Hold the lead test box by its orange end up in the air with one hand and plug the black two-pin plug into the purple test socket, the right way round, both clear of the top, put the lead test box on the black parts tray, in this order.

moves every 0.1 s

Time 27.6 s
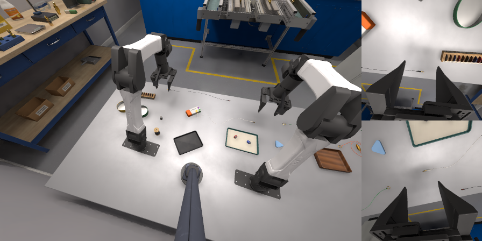C558 R612629342499600498405499531075 L472630387500600499405501530075

R500500500500500500460
R500502504500495499460 L504501499501502499500
R500504509499486497460 L511504496503505498500
R500508519497473494471 L520507492506509496500
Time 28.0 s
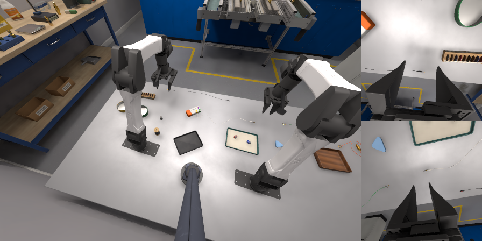C558 R612630343501600498402501522024 L473632386501600500405501533075

R497513531496461492500 L531509486510514494500
R493516539495453490500 L537509483512517493500
R490517542493449490500 L538509480513519492500
R487517544492447489500 L537510478512519491500
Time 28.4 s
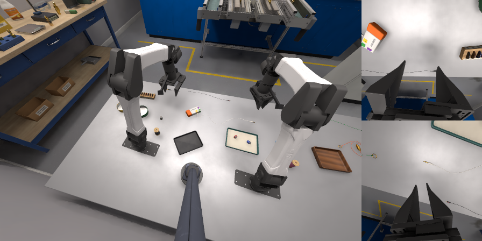C558 R610635356513599496406511468022 L485635381510599512414502550075

R484517546492447489500 L535510475512519491500
R479518546491448489500 L534511472512519491500
R473519547490448488500 L532511470512520491500
R467520547489448487500 L530512467511520490500
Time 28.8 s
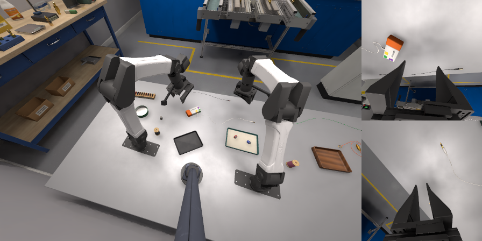C558 R603640371528596498444515419022 L497639372524595522427502568075

R462519546488449487500 L528512466511520490500
R459519543488451487500 L525512465510519490500
R456519539488453487500 L523511466510518490500
R460518531489461488500 L518510471508515491500
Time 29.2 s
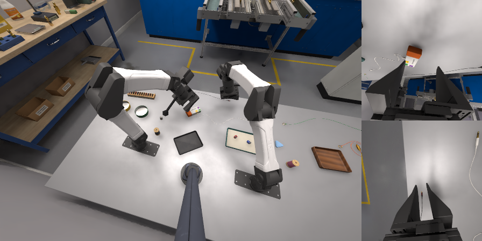C558 R589646385541591506499507400022 L505644361539588526443501582075

R467515523492470491500 L512508477506512493500
R478511515495481494500 L507505484504508495500
R488507507497490496500
hold
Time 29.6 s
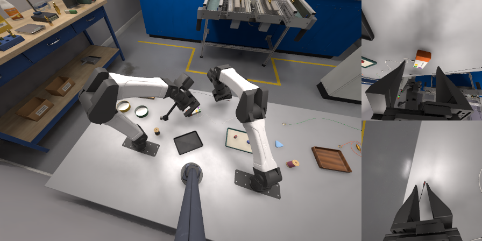C558 R582648389545589510520500402022 L508645357546585526450500587075

hold
R500503502500499499497 L502500499
R499501501501500499500 L505503504501503500500
R498500499502501499500 L508506509500504500500
R499505498501502499500 L511512511500505500500
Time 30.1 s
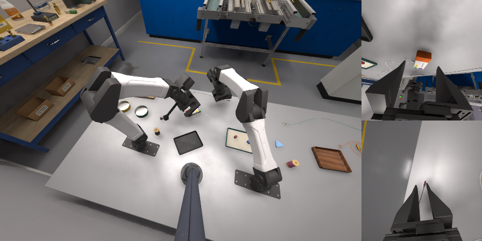C558 R582649389545589510520502402022 L508647358545586525452500588075

R499510497500502499500 L513515512500505500500
R500513498 L515516511501505500500
R501520498 L517517510501504499500
R501526497499500499500 L515517508501502499500
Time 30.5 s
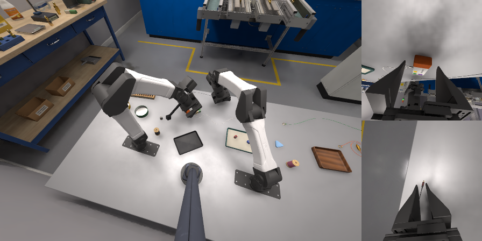C558 R582654388545589509518501402019 L512653360545586523456500590075

R501527496498500499500 L511514507501500499500
L507509504
R499515498 L503504502500500500500
hold
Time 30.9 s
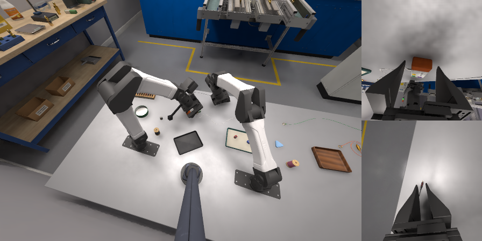C558 R582656388548587510519501402019 L514656361546586523456499590075

R499514498498501502481 L501502500500500500460
L501502499500500500460
L501502500500500500460
R499516498 L501503500500500501460
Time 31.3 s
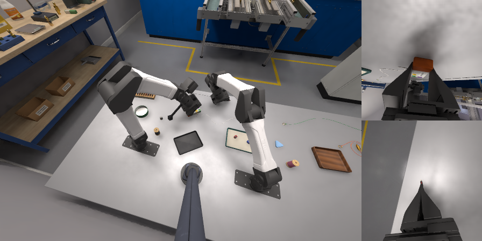C558 R582655388549587510519501402000 L514656361546586523456499590041

L501503499500500501490
L501502499500500501490
L501502500499500500490
hold
hold
L501503499
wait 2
R499501499499501502500
R499488499501500501500
R499484499501500500500
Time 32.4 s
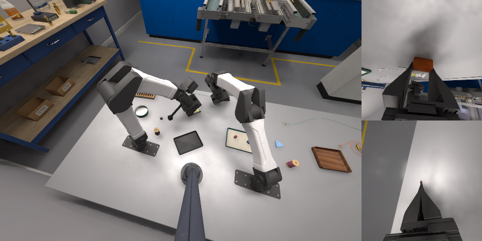C558 R582655388549587509519500402000 L514656362546586523456499590041

R500484501
hold
R498486504503500501522
hold
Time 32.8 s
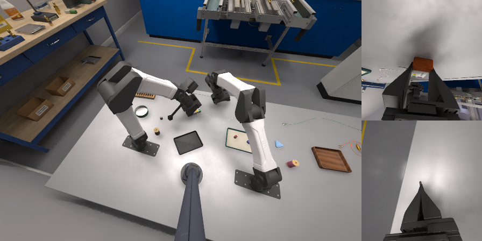C558 R582653387549587509519499402006 L514656362546586523456499590041

hold
hold
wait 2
R501495502501500502493
R502499502501499503500
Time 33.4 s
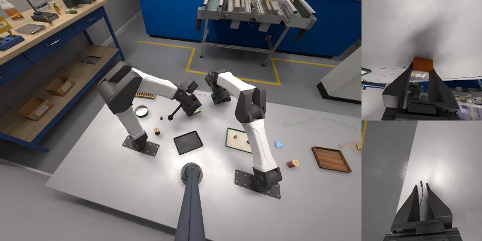C558 R582653388548587509519499402015 L514656362546586523456499590041

R502501502501499504500
R502503501
R502509499499500502500
R502514498498500501500
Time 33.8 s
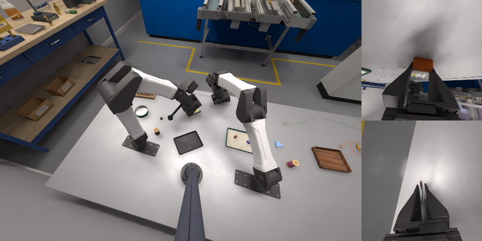C558 R583656388546588509520500402015 L514656362546586523456499590041

R502515499
R502517499
R502516500
R501515500499500501485
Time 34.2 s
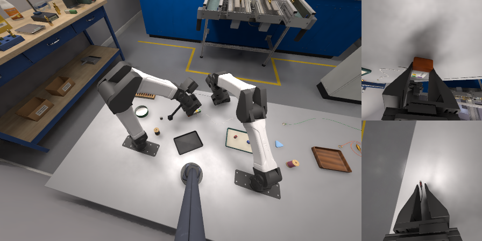C558 R583656388547588510520500402014 L514656362546586523456499590041

R501514500
hold
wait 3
R500496499501501502500 L501495500500500500500
R498479495503505503500 L500487500
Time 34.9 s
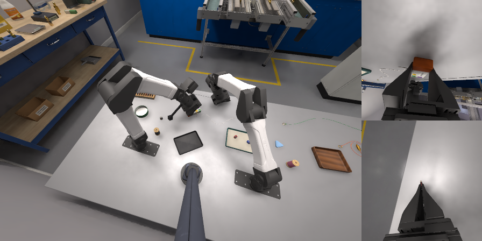C558 R583656387548587510520500402004 L514656361546586523456499590041

R492467483509519510500 L501477496
R484459471516534517500 L503468491501500500500
R476460463520547522500 L506466484503499499500
R470465458520553524500 L508469477503499499500
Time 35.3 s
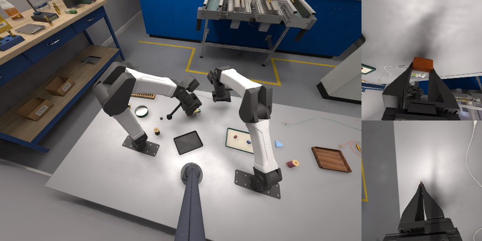C558 R579647379537593506487512402004 L513650358544587522456499590041

R465475454514555523500 L507475471503499500500
R461483451509556523500 L505478469
R456488452504557522500 L502480467504499499500
R454489453501557521500 L499482467504498499500
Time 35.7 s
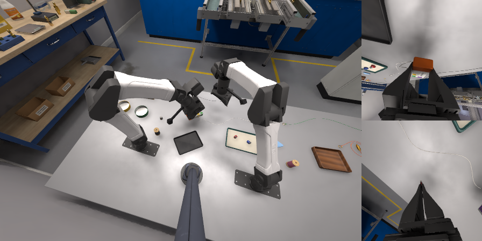C558 R567641364514599503424512436004 L514644347542587525455497589041

R452488456498557520500 L494487465504498500500
R452487458496557519500 L490493464503498501500
R452487462492558518500 L487495464503498501500
R453487464489558518500 L487495466503498500500
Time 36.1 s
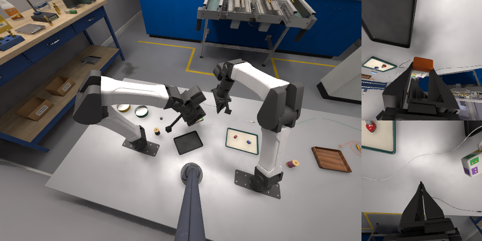C558 R551638349491600496400491496004 L512640335542586529454493589041

R454488467485557517500 L485493467504498498500
R457489470482555516500 L484493468505499497500
R462490474480552514500 L482495469505499497500
R468491477479547512500 L483496472504499497500
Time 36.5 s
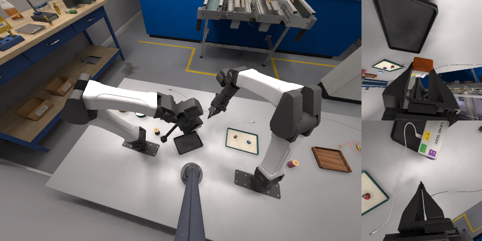C558 R537636339468594490423481561004 L508638324544583533453490588041

R476492482482537510500 L485498478503498497500
R483493487486527507500 L489498485503498497500
R490495492492516505500 L492499492
R494496496
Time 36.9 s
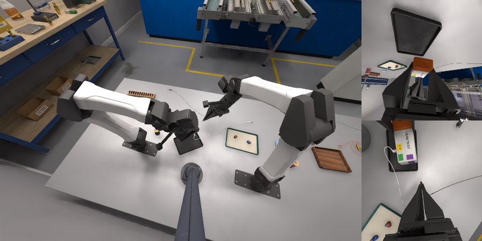C558 R531634334456589487452489587004 L504637318547581536452489587041

L497500499
hold
hold
hold
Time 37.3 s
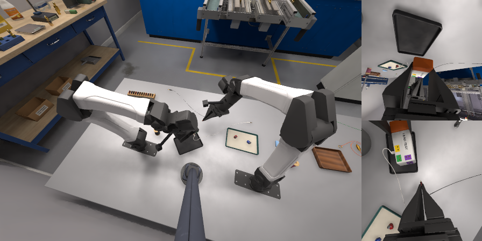C558 R531634334455589487454490588004 L504637317547581536452489587041

hold
R496497491499501500500 L499500501
R493497485498502498500 L500499501500500500500
R489496482498502499500
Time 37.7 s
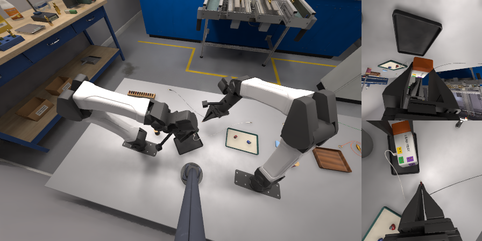C558 R530634332456589486454492589004 L504637318547581536452489587041

R487496484498502499500
R487497486
R487497488
R489498491
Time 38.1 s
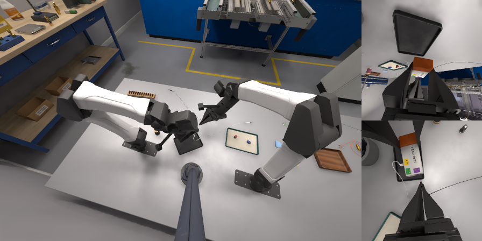C558 R526633327457589484456494590004 L504637317547581536452489587041

R492497493
hold
hold
hold
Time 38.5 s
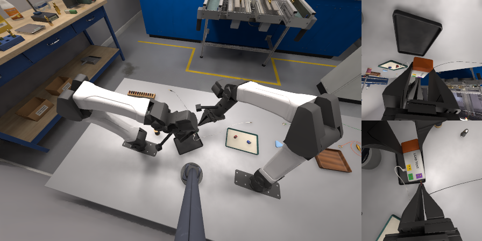C558 R524633326456589484456494590004 L504637318547581536452489587041

hold
hold
hold
R499502499499501499500
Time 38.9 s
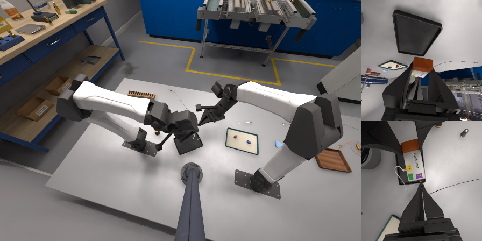C558 R524633326456589484456494590004 L504637318547581536452489587041

R498504498497501497500 L500500501
R498505498
R497505498
hold
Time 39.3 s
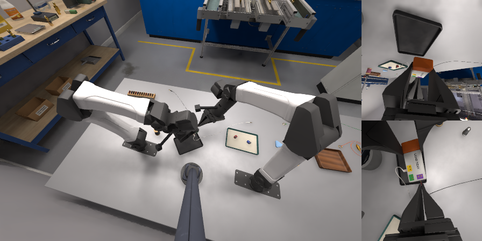C558 R523633325458589483457497590004 L504637318547581536452489587041

R497502499
R497502499
hold
hold
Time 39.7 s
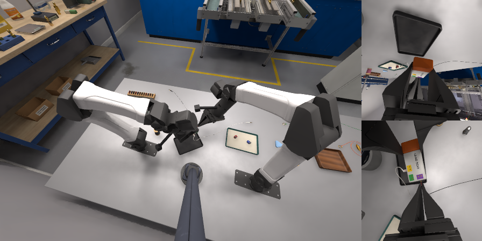C558 R523634325458589483457497590004 L504637317546581536452489587041

R492501497498499502500 L517488503501499491500
R488501494497498504500 L530478504502498484500
R487503493 L533476505503498483500
R488504493497498504500 L533476505503498483500
hold
R488503492497498505500 L535474507503498481500
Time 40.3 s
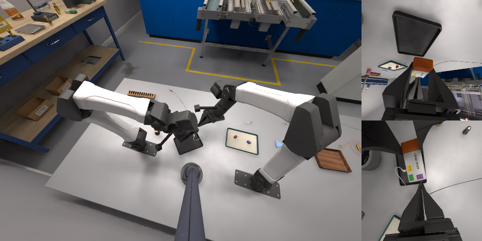C558 R523634325458589482457497590004 L504637317547581535452490587041

R484500487494496508500 L544466510505497476500
R480498481491495510500 L555455514506495470500
R481501479490495510500 L564442518508493463500
R482504477490495509500 L572429521509491456500
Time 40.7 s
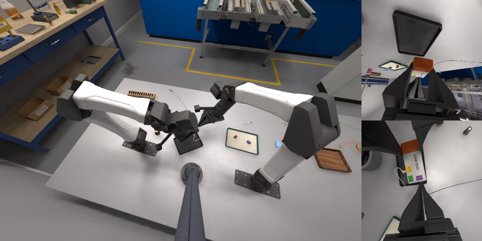C558 R523634325457588481456498590004 L505637317547581535452490587041

R480502475489494509500 L576422522510490453500
R477496474489494510500 L576422522
R470480474491494514500 L563443519508493463500
R463464475493494518500 L550465515506495474500
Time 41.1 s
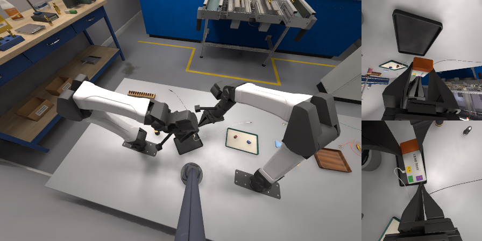C558 R523635324456588481456498590004 L505637317548581535452491587041

R458456474494493520500 L545473513505496477500
R456452474494492522500 L544475512504496478500
R456453473494492524500 L550469514505495474500
R457458472493491524500 L557460517506493469500
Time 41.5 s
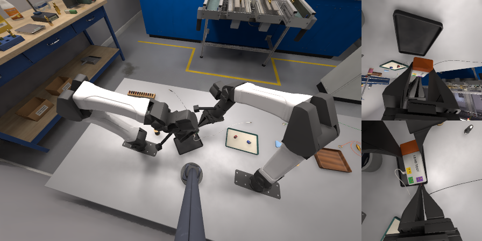C558 R522634324458588480457500590004 L505637317548581534453491588041

R462471473492491521500 L565447519508492463500
R468483474491492518500 L571436522509491458500
R469485474 L572433523509490457500
R469485474490493517500
R469485472489493517500 L572433522
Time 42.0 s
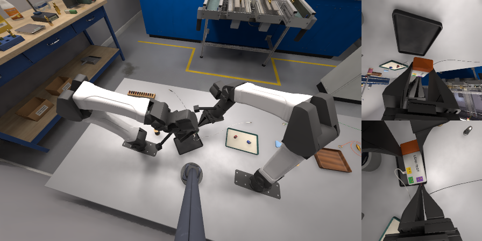C558 R522634324458589481456498590004 L505637317548581534452491587041

R469485472
R470485474489493516500 L568437521509492459500
R477487480492495512500 L550458515506494472500
R485490488495497508500 L528481509503497485500
R492495493498499504500 L514493505501498492500
R499499498499500501500 L502501502500499498500
R505503502501501497500 L491507499499499504500
R510505505502502495500 L482512497498500508500
R511506506502502494500 L480513496497500509500
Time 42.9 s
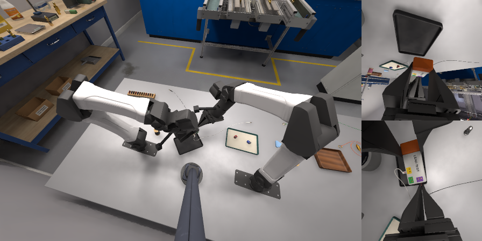C558 R523635325459589483457498590004 L504637317547581534453490588041

hold
L480512497498500509500
hold
R509504504 L482512497
R505502502501501497500 L490508499499500505500
R501500500500500499515 L498503501500500501500
R500500500 L500502500500500500500
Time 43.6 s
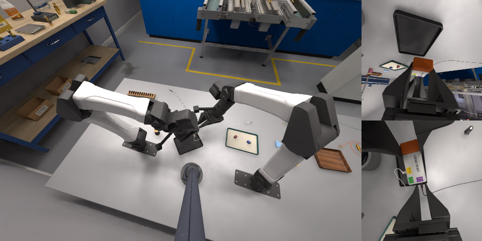C558 R523635325459589482457498590019 L504637317547581534453490588041

hold
R501500501
R502499501
R505494503
R508487504 L499504500
R515480509 L498511494497499501500
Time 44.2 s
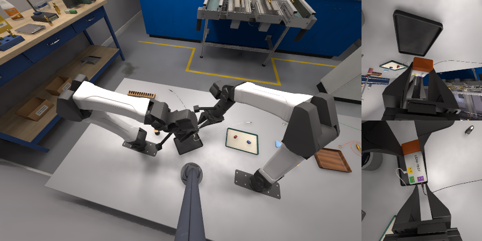C558 R524634325459589481457499590019 L504637317547581534453490588041

R524476514503500499500 L497519487494498501500
R540475521507497498500 L498529483492497501500
R555477525511494496540 L498536483492497500500
R567482525514491494540 L498536489
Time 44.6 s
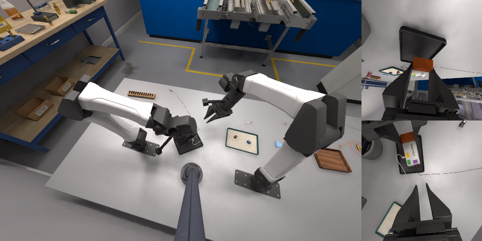C558 R535627331461591485454495589032 L503645313544585529451496587041

R572488522514489492540 L498531494
R571492516513489491522 L500524498
R567493511511489491500 L500519499
R555494506509491492500 L500513499
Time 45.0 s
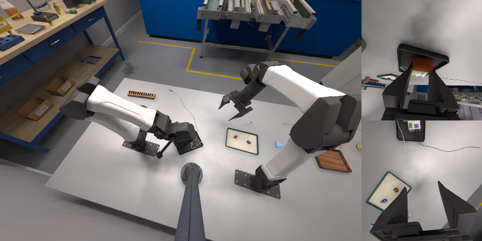C558 R558625338472596494443488581075 L503653312545584528450498587041

R541494503506493494500
R524494501504496496500
R512494501
hold
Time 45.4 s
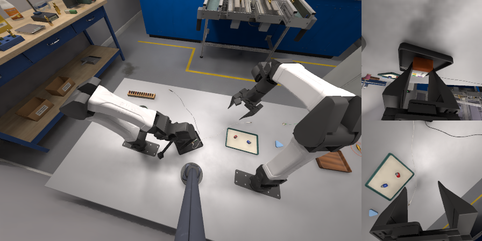C558 R568625338477597496438488577075 L504654312547583528450499587041

hold
L496504500500500502517
L499501500500500500500
L500501500
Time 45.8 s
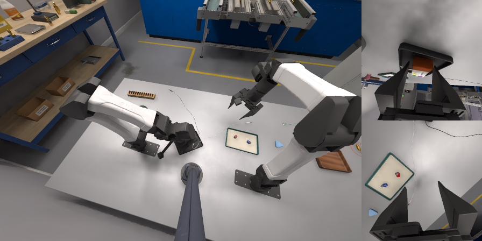C558 R568625338477597496438488577075 L504654312547583528450499586058

L499499500
L498492498
L495482497
L495466495
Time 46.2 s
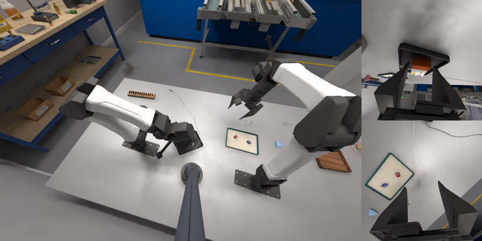C558 R568625338477597496438488577075 L502652312546584528450498587058

L496452494500500498518
L496447494
L494451495
L494461497
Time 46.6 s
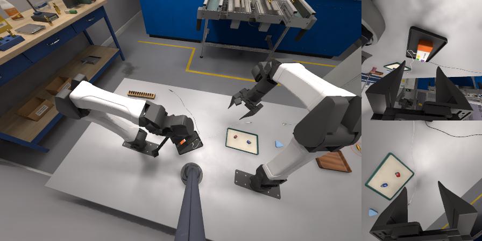C558 R568625338477597496438488577075 L501636310547584528450499587075

L495471498
L497481499
hold
hold
